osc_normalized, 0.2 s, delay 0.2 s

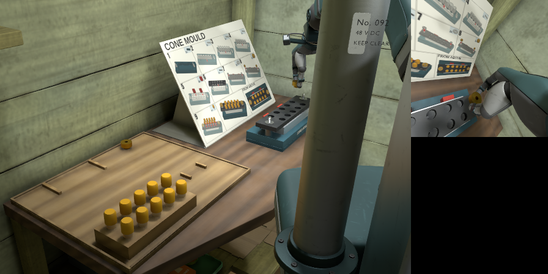R 763 98 131, -1 0 -100, 99 12 -1, 13, tips 15 27 124, 16 66 125, 7 45 63. Base. Camera -421 262 515, 89 8 -44, 10 -100 1

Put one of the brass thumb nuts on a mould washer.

[0.019, -0.015, -0.059, 0.000, 0.000, 0.000, 0.99, 0.000, 0.000, 0.000, 0.000, 0.000, 0.000, 0.000, 0.000, 0.000, 0.000, 0.000, 0.000]
